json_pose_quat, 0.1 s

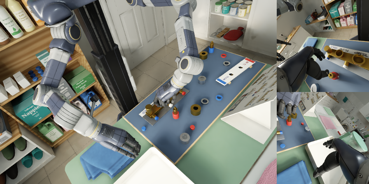R 542 -336 190, 0 0 -100, 82 57 0, 96, tips 15 -12 123, 21 106 124, 4 106 125, -13 107 122, -28 104 102. L 491 -51 129, 0 1 -100, 60 80 0, 43, tips 15 -18 124, 24 -76 125, 6 -75 125, -10 -40 66, -22 -39 59. Base. Camera 894 -388 780, -62 33 -71, 64 74 -22
{"right": {"position": [0.542, -0.336, 0.190], "rotation": [0.001, -0.462, -0.887, 0.000], "gripper": 0.096, "thumb": [0.015, -0.012, 0.123], "index": [0.021, 0.106, 0.124], "middle": [0.004, 0.106, 0.125], "ring": [-0.013, 0.107, 0.122], "little": [-0.028, 0.104, 0.102]}, "left": {"position": [0.491, -0.051, 0.129], "rotation": [0.001, -0.313, -0.950, -0.002], "gripper": 0.043, "thumb": [0.015, -0.018, 0.124], "index": [0.024, -0.076, 0.125], "middle": [0.006, -0.075, 0.125], "ring": [-0.010, -0.040, 0.066], "little": [-0.022, -0.039, 0.059]}, "base": [0.000, 0.000, 0.000]}

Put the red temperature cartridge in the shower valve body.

{"right": {"position": [0.542, -0.337, 0.190]}, "left": {"position": [0.516, -0.032, 0.118], "rotation": [-0.001, -0.204, -0.979, 0.001], "thumb": [0.015, -0.017, 0.124], "index": [0.023, -0.076, 0.125], "little": [-0.021, -0.039, 0.059]}}
